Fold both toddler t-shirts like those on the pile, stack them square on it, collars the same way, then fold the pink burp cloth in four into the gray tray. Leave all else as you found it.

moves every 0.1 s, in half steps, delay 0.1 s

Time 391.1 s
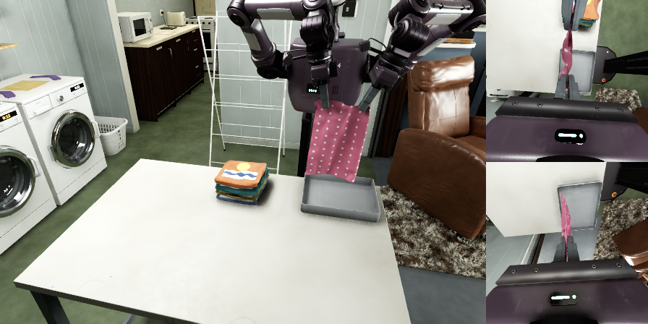C530 R558580472523597495524500597003e499519540 L583581466464593510524499597004e667522513

hold
hold
hold
hold
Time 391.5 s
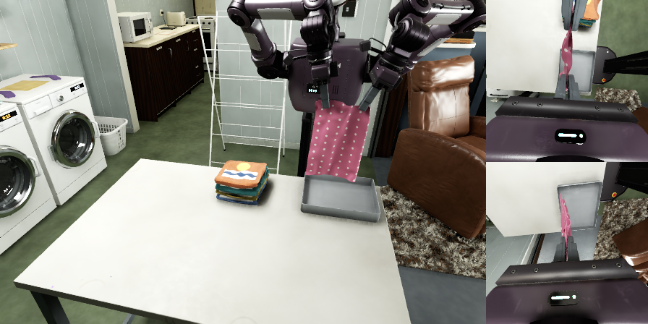C530 R558580472523597495524500597003e499519540 L582580467464593510524499597004e667522513

hold
hold
R500502503 L500500503
R510514501 L510512501
R520526499 L520524499498500499500
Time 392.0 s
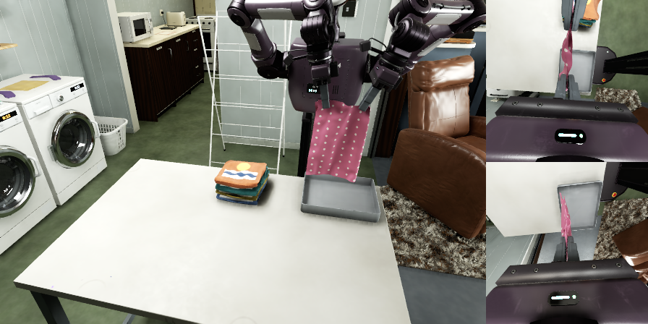C530 R559581472523597494524500597003e499519539 L583581466464593509524499597004e667523513

R523530498 L523530498
R521530497 L523530498e513524485
R520530499 L520528499500500497500e512524484
R518530500 L517528499e506514490
